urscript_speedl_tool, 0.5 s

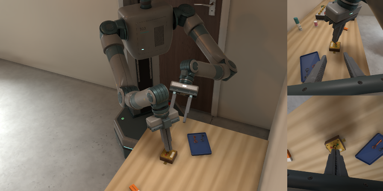R 43 962 856, 13 97 -22, 90 -2 44, 2. L 93 918 990, -29 57 -77, -96 -13 26, 56. Camera 1026, -4 62 79, 100 7 0

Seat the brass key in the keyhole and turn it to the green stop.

speedl(in_tool([0.000, 0.000, 0.000, 0.06, 0.00, 0.24]), a=5) # right
rq_move(255) # right
speedl(in_tool([0.000, 0.000, 0.000, 0.00, 0.00, 0.00]), a=5) # left
rq_move(143) # left
